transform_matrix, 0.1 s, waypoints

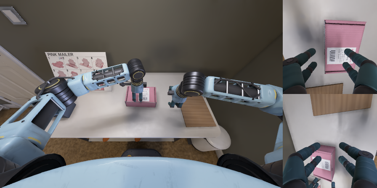R 409 -178 185, 34 -2 -94, -94 4 -34, 42, tips 18 -29 132, 19 29 131, -19 29 131, -19 -29 131. L 459 21 150, 11 0 -99, 99 -2 11, 64, tips 19 40 131, 19 -40 131, -19 -40 131, -19 40 131. Base. Head 0 55. Camera 126 -1 636, 57 0 -82, 0 -100 0
right matrix: -0.042 -0.939 0.341 0.409 -0.999 0.039 -0.016 -0.178 0.002 -0.341 -0.940 0.185; gripper: 0.042; thumb: 0.018 -0.029 0.132; index: 0.019 0.029 0.131; middle: -0.019 0.029 0.131; ring: -0.019 -0.029 0.131
left matrix: 0.021 0.994 0.106 0.459 1.000 -0.021 -0.004 0.021 -0.002 0.106 -0.994 0.150; gripper: 0.064; thumb: 0.019 0.040 0.131; index: 0.019 -0.040 0.131; middle: -0.019 -0.040 0.131; ring: -0.019 0.040 0.131
base: 0.000 0.000 0.000
head: 0.000 0.962

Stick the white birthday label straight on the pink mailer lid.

right matrix: -0.043 -0.938 0.343 0.409 -0.999 0.040 -0.015 -0.178 0.000 -0.344 -0.939 0.185; gripper: 0.041
left matrix: 0.021 0.985 0.173 0.415 1.000 -0.020 -0.006 0.054 -0.003 0.173 -0.985 0.183; thumb: 0.018 0.041 0.131; index: 0.019 -0.041 0.131; middle: -0.019 -0.041 0.131
head: -0.003 0.961
